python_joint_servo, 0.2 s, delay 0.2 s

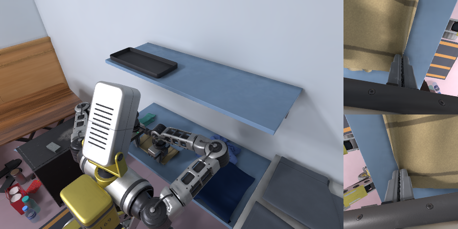R joints 105 12 -99 111 -79 75 7, 321 35 17, 0 8 -100, 100 -1 -1, 2. L joints 85 61 -79 132 94 -95 -20, 322 203 16, 0 -4 -100, -100 2 0, 2. Torso joints 187. Base. Camera -152 -477 873, 59 51 -63, 64 -76 -3
right.servo_j([1.829, 0.217, -1.727, 1.945, -1.374, 1.306, 0.130])
right.gripper.move(0.002)
left.servo_j([1.489, 1.071, -1.381, 2.309, 1.636, -1.652, -0.349])
left.gripper.move(0.002)
torso.move(0.187)
base.move(0.000, 0.000, 0.000)

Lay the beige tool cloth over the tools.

right.servo_j([1.831, 0.217, -1.725, 1.946, -1.371, 1.308, 0.130])
right.gripper.move(0.003)
left.servo_j([1.537, 1.074, -1.431, 2.309, 1.649, -1.633, -0.349])
left.gripper.move(0.004)
torso.move(0.185)
